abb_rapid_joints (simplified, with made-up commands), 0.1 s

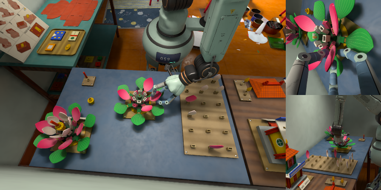R joints -16 34 130 -80 47 1, 366 -65 92, 17 -67 -72, 3 73 -68, 24, tips 0 -21 146, 17 10 147, -17 10 146. Torso joints 280. Base. Camera 687 -99 652, -50 -5 -86, -7 100 -1
MoveAbsJ [-16.2,34.1,130.3,-79.9,47.0,0.5], v10, fine, tool0;
g_MoveTo 24.4;
Set_thumb [0.0,-20.7,146.3];
Set_index [17.4,9.7,146.6];
Set_middle [-17.1,10.5,146.4];
Set_torso [279.9];
Set_base [0.0,0.0,0.0];

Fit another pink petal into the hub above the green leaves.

MoveAbsJ [-16.5,34.4,130.1,-79.8,47.0,0.8], v20, fine, tool0;
g_MoveTo 24.6;
Set_thumb [0.0,-20.5,146.3];
Set_index [17.7,9.7,146.8];
Set_middle [-17.7,10.6,146.7];
Set_base [0.0,-0.2,0.0];
